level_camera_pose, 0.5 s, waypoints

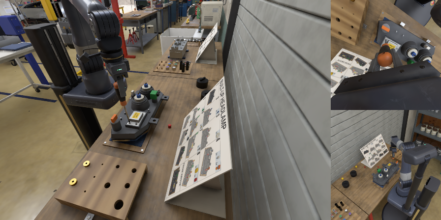R -176 302 499, 0 100 0, -50 0 87, 32. Base. Camera 1417, -2 63 78, 100 3 0
R456576375500600500450500587032 B500500500

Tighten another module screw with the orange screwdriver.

R456576375500600500554500584000
